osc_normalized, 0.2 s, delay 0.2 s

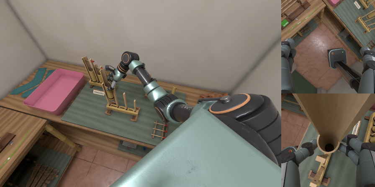R 647 -209 295, 31 54 -78, 87 -50 0, 36, tips 0 -27 146, 12 26 147, -12 25 146. L 386 399 720, 39 -19 -90, -16 -98 14, 126, tips 0 75 145, 12 -74 147, -12 -74 147. Base. Head -38 52. Camera 112 -44 877, 49 -38 -78, -61 -79 0

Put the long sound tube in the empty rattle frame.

[0.005, -0.001, -0.164, 0.000, 0.000, 0.000, 0.67, 0.000, 0.000, 0.000, 0.000, 0.000, 0.000, 0.000, 0.005, 0.006, 0.000, 0.000, 0.000, 0.000, 0.000, 0.000, -1.00, 0.000, 0.000, 0.000, 0.000, 0.000, 0.000, 0.000, 0.000, 0.000, 0.000, 0.000, 0.000, 0.000, 0.000]
